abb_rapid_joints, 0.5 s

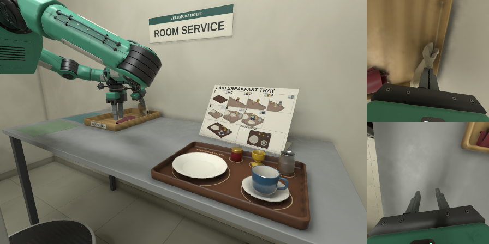R joints 31 60 -60 131 -125 90 133, 372 -268 126, -1 0 -100, 94 34 -1, 39. L joints 63 -5 -69 38 -144 61 134, 818 -23 100, 46 0 -89, 89 -3 46, 2. Torso joints 788. Base. Camera -242 -993 335, 83 49 -25, 51 -86 0
T_ROB_R: MoveAbsJ [31.2,60.5,-59.9,131.2,-124.7,89.6,133.4], vmax, fine, tool0;
T_ROB_R: g_MoveTo 39.4;
T_ROB_L: MoveAbsJ [62.7,-4.5,-68.9,37.8,-144.3,61.0,134.4], vmax, fine, tool0;
T_ROB_L: g_MoveTo 2.3;
Set_torso [788.4];
Set_base [0.0,0.0,0.0];

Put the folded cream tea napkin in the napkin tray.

T_ROB_L: MoveAbsJ [59.2,-2.4,-69.9,42.9,-145.3,62.2,137.3], vmax, fine, tool0;
T_ROB_L: g_MoveTo 0.0;
